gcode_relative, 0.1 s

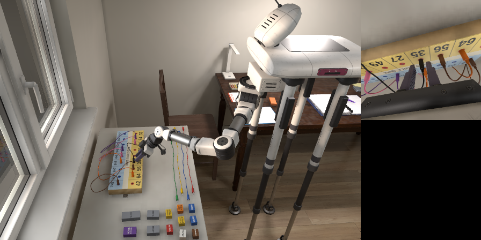R 852 73 835, 63 -1 -78, 2 100 0, 26. Base. Camera 735 1275 1907, -8 -82 -56, -100 8 2

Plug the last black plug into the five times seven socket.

G91 G1 X-13.8 Y-8.8 Z16.2 A0.0 B5.0 C4.1 S25.9
